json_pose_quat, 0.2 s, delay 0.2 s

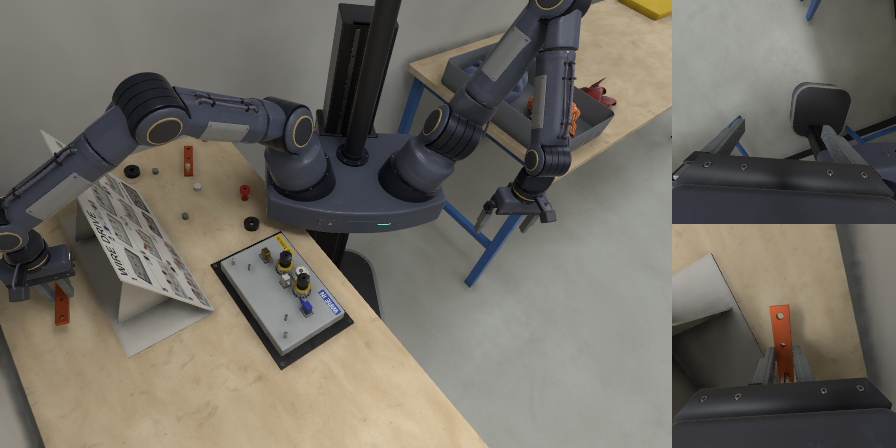R 346 -652 915, -1 9 -100, 23 -97 -9, 24. L 241 329 995, 0 0 -100, 0 -100 0, 110. Base. Camera 870 -273 1791, -62 19 -77, 12 98 15
{"right": {"position": [0.346, -0.652, 0.915], "rotation": [0.043, -0.992, -0.117, 0.001], "gripper": 0.024}, "left": {"position": [0.241, 0.329, 0.995], "rotation": [0.001, -1.000, 0.000, 0.001], "gripper": 0.110}, "base": [0.000, 0.000, 0.000]}

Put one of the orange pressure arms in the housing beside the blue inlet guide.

{"right": {"position": [0.350, -0.655, 1.009], "rotation": [0.045, -0.992, -0.117, 0.002], "gripper": 0.000}, "left": {"rotation": [0.000, -1.000, 0.000, 0.001]}}
